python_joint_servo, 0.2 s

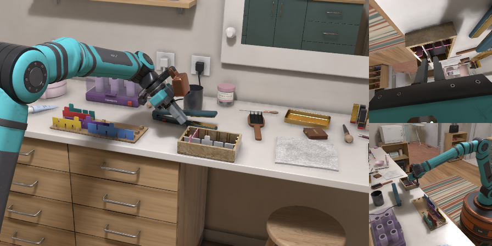R joints -7 22 86 -47 71 98, 903 -49 102, 19 -67 -72, 96 27 0, 14. Camera -255 -737 690, 79 46 -41, 52 -85 3
arm.servo_j([-0.126, 0.392, 1.496, -0.815, 1.243, 1.702])
arm.gripper.move(0.014)

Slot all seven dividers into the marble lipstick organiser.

arm.servo_j([-0.221, 0.406, 1.475, -0.801, 1.319, 1.767])
